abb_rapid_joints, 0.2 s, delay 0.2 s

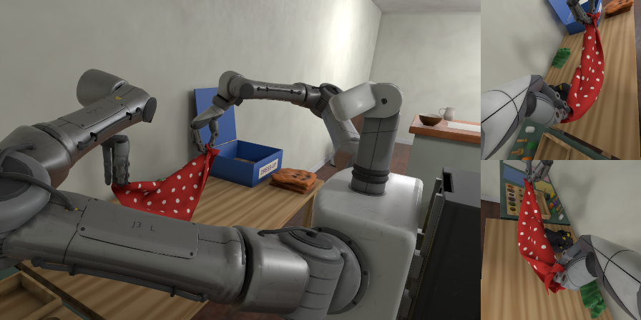R joints 107 78 -81 114 111 -65 13, 594 -222 1123, -10 -10 -99, 69 71 -14, 0, tips 17 42 134, 26 58 136, 4 59 137, -11 52 131. L joints 95 68 -62 116 100 -75 29, 586 139 1123, -10 10 -99, -71 69 14, 0, tips 18 -48 133, 27 -55 136, 5 -50 135, -11 -52 131. Torso joints 626. Base. Camera -12 620 1426, 47 -83 -31, -86 -51 7
T_ROB_R: MoveAbsJ [107.2,78.5,-81.4,113.6,111.1,-65.0,13.1], vmax, fine, tool0;
T_ROB_R: g_MoveTo 0.0;
T_ROB_R: Set_thumb [17.2,42.3,133.9];
T_ROB_R: Set_index [26.2,58.1,136.2];
T_ROB_R: Set_middle [3.9,58.7,137.3];
T_ROB_R: Set_ring [-10.9,51.7,131.4];
T_ROB_L: MoveAbsJ [95.2,67.5,-62.0,116.4,100.2,-74.6,29.4], vmax, fine, tool0;
T_ROB_L: g_MoveTo 0.0;
T_ROB_L: Set_thumb [18.2,-48.3,133.3];
T_ROB_L: Set_index [27.3,-55.4,136.1];
T_ROB_L: Set_middle [5.3,-50.3,135.1];
T_ROB_L: Set_ring [-11.1,-51.5,131.2];
Set_torso [625.5];
Set_base [0.0,0.0,0.0];

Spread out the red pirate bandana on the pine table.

T_ROB_R: MoveAbsJ [106.7,79.5,-81.1,113.2,111.6,-65.5,11.6], vmax, fine, tool0;
T_ROB_R: Set_thumb [23.2,83.2,110.8];
T_ROB_R: Set_index [19.2,32.0,122.7];
T_ROB_R: Set_middle [5.5,40.9,127.6];
T_ROB_R: Set_ring [-11.7,52.6,131.6];
T_ROB_L: MoveAbsJ [95.2,67.5,-62.0,116.5,100.1,-74.6,29.5], vmax, fine, tool0;
T_ROB_L: g_MoveTo 0.1;
T_ROB_L: Set_thumb [23.1,-85.5,110.6];
T_ROB_L: Set_index [17.2,-27.9,121.6];
T_ROB_L: Set_middle [5.4,-38.3,127.7];
T_ROB_L: Set_ring [-11.1,-51.9,131.3];
